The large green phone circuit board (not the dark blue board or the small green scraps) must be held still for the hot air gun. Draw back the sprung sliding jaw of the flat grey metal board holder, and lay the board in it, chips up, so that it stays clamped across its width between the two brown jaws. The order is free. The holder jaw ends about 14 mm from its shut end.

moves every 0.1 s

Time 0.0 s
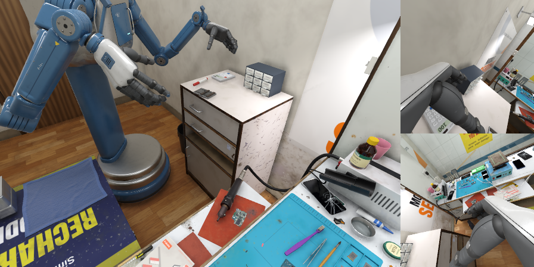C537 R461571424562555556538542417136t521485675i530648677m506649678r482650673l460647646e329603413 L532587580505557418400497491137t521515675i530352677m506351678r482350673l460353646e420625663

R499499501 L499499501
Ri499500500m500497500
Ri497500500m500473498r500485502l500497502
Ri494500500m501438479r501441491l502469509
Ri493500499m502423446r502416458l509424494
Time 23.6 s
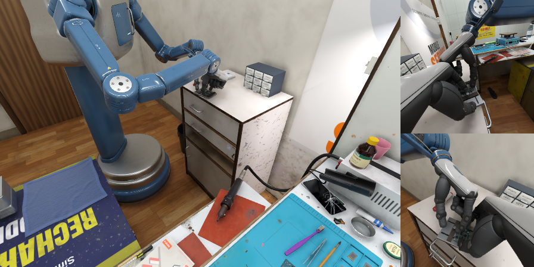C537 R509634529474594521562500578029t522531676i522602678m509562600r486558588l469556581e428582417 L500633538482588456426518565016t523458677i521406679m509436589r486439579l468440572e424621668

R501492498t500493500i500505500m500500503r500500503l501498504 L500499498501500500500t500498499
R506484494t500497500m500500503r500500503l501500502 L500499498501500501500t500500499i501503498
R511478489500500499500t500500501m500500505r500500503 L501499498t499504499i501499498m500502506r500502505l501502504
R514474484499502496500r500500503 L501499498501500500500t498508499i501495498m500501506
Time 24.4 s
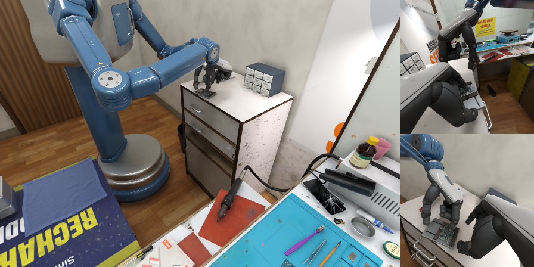C537 R518618518492598519567491573035t521528676i522606678m509562605r486557594l470556584e425575410 L501633536480589459426514566038t521475676i522394677m509439604r486442590l469443579e428621666

R498485489498506487500 L497481502500499498500i500501501r500500503l501500502
R498486490498506487500 L492470506500499494500m500500501l501500502
R498487490498506487500 L487464510500498490500t500498500r500501502l500500502
R497488490499505487500 L483464512500497487500l500500502
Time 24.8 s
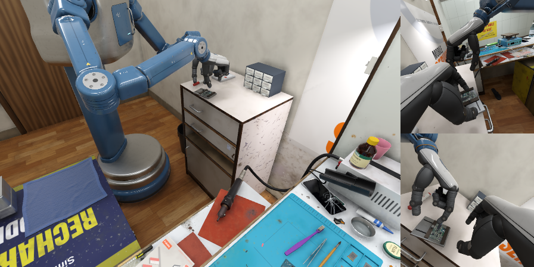C537 R518613513513598516571479567035t521528676i522606678m509562605r486557594l470556584e417574403 L498620539490590458426522564035t521472677i522394678m509438605r486443593l469443582e427619668

R497489492499505488500 L481468513500497486500
R498491494499504491500 L481474514500498487500l501501502
R499494497500502494500 L483478513500498488500
R500497499500501497500 L487485510500498490500
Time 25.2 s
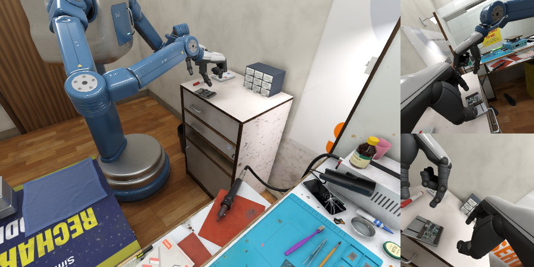C537 R519609511525596515571471564035t521528676i522606678m509562605r486557594l470556584e410575400 L492609545510590458429536561034t521472677i522394678m509439605r486443594l470444584e420619675

L491490506500499494500
L495496503
hold
hold
